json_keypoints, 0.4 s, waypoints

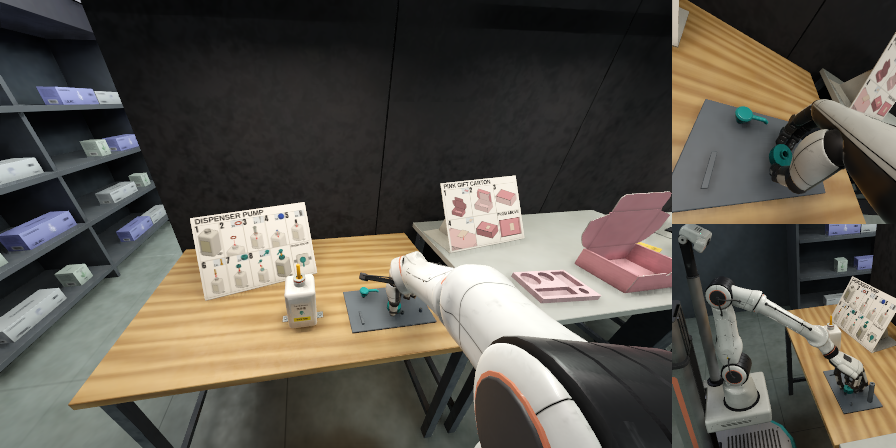R 532 -128 769, 0 -1 -100, 90 -43 1, 36, tips 22 39 176, 33 95 177, 9 97 178, -14 57 88, -30 56 79. Base. Camera 31 143 1374, 87 -13 -48, -14 -99 0
{"arm": {"points": [531.8, -127.1, 889.3, 507.1, -116.1, 769.1, 557.6, -139.9, 769.5], "thumb": [22.1, 38.8, 175.9], "index": [33.3, 94.8, 177.0], "middle": [9.0, 97.1, 177.6], "ring": [-13.7, 57.0, 88.3], "little": [-29.7, 56.2, 79.5]}, "base": [0.0, 0.0, 0.000]}

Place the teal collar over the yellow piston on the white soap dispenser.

{"arm": {"points": [531.9, -127.3, 925.5, 513.6, -119.4, 805.4, 550.3, -137.4, 805.6], "thumb": [23.1, 56.6, 171.9], "index": [32.2, 85.9, 175.9], "middle": [8.9, 86.1, 174.5], "ring": [-14.1, 58.0, 83.0], "little": [-29.6, 57.4, 75.2]}, "base": [0.4, -0.2, 0.000]}
